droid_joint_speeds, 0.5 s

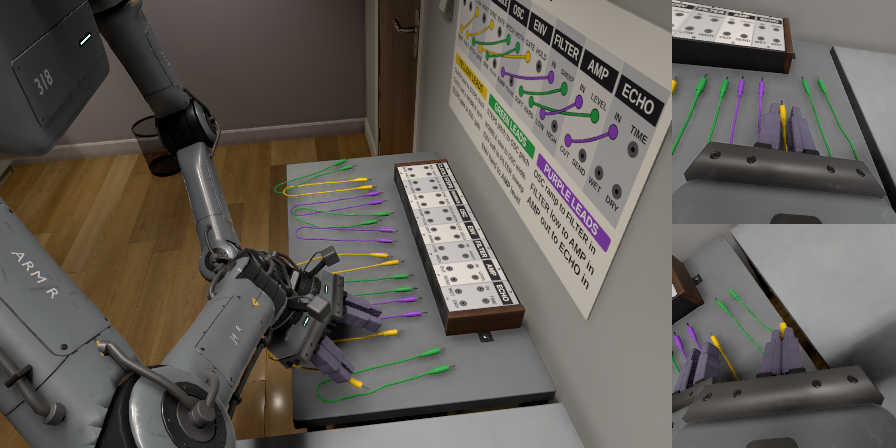R joints 42 35 -102 107 -13 -87 -48, 375 -149 88, 58 -27 -77, -42 -91 1, 5. L joints 14 10 -83 71 54 -32 -145, 442 -17 45, 86 -11 -50, -13 -99 0, 16. Torso joints 669. Base. Camera 364 -581 729, 3 78 -63, 100 -8 -5

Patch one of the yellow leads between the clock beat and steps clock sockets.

[0.00, 0.00, 0.00, 0.00, 0.00, 0.00, 0.00, 1.00, 0.00, -0.02, 0.00, -0.05, -0.02, 0.02, 0.03, 0.83, 0.000, 0.000, 0.000, 0.000]
